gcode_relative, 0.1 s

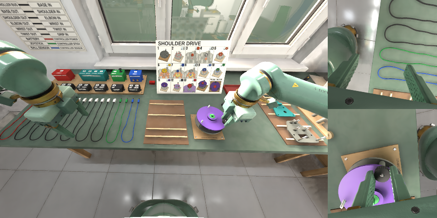R 466 -266 102, 0 0 -100, -100 0 0, 26. L 410 298 172, 0 0 -100, 100 -9 0, 77. Base. Head 0 51. Camera 212 0 496, 63 0 -78, 0 -100 0

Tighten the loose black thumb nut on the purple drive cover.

T1 G91 G1 X0.2 Y0.0 Z-0.9 A-0.5 B0.0 C-11.5 S0.4
